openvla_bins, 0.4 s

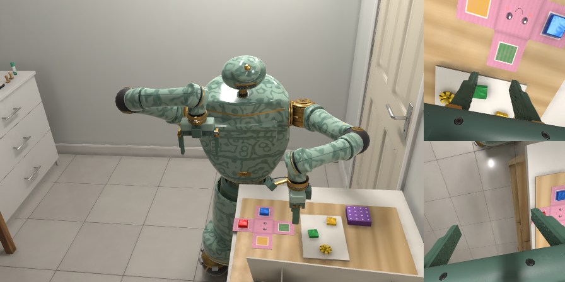R -42 33 1420, 6 85 52, 99 0 -11, 110. L 274 242 1335, 5 85 52, 12 -52 84, 49. Base. Camera 1005, -5 -85 -52

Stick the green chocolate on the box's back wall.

128 128 128 128 128 128 255 169 127 116 127 126 128 114 128 128 128
